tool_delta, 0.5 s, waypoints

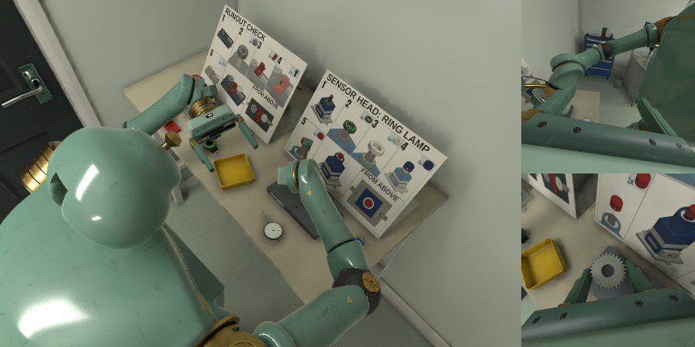R 104 890 631, 0 81 58, 100 0 0, 59. L -64 689 549, 54 22 -81, -84 4 -55, 110. Base. Camera 1827, 0 81 58, 100 0 0

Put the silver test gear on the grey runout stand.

R485500520501499499490 L500500500500500500500 B500500500
